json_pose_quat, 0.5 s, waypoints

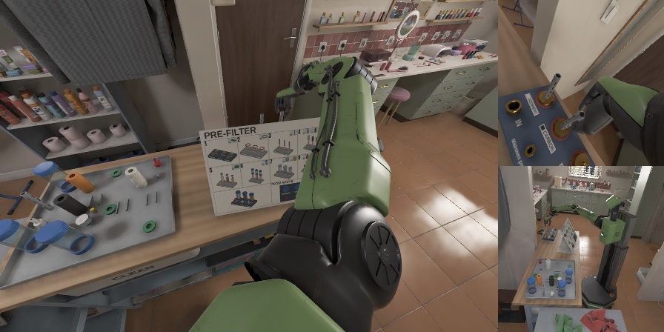R 456 -700 140, 0 0 -100, 100 -6 0, 15, tips 15 26 125, 15 68 125, 6 43 73, -10 40 65. Base. Head -49 48. Camera 102 -59 565, 44 -50 -75, -75 -66 0
{"arm": {"position": [0.456, -0.700, 0.140], "rotation": [0.001, -0.729, -0.685, -0.001], "gripper": 0.015, "thumb": [0.015, 0.026, 0.125], "index": [0.015, 0.068, 0.125], "middle": [0.006, 0.043, 0.073], "ring": [-0.010, 0.040, 0.065]}, "base": [0.000, 0.000, 0.000], "head": [-0.850, 0.845]}

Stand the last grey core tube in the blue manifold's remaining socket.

{"arm": {"position": [0.458, -0.698, 0.166], "rotation": [-0.001, -0.705, -0.709, -0.003]}, "head": [-0.849, 0.845]}
